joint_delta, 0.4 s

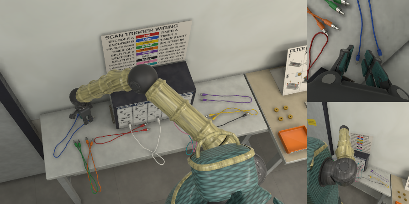R joints 111 -10 17 73 -21 -41 129, 851 33 59, -1 -2 -100, 99 -12 -1, 34. Torso joints 787. Base. Camera 11 340 1729, 36 -34 -87, -65 -76 3

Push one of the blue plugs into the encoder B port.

R498501501500495504503500 B500500500
